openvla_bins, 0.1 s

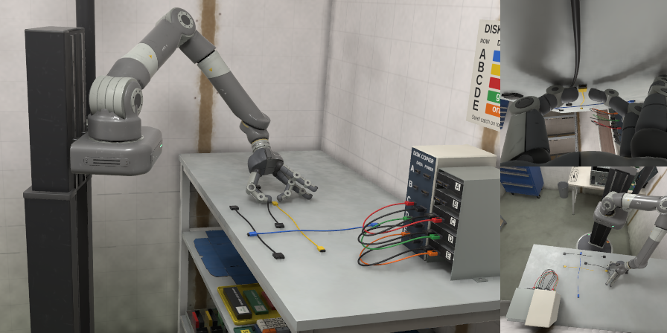R 77 107 1949, 22 90 -38, 96 -13 24, 16, tips 0 -20 157, 30 122 159, 0 18 160, -30 124 158. Base. Camera 613, 5 -97 -26

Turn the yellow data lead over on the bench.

128 128 128 128 128 128 18 128 132 128 128 128 128 128 125 128 128 128 128 128 128 128
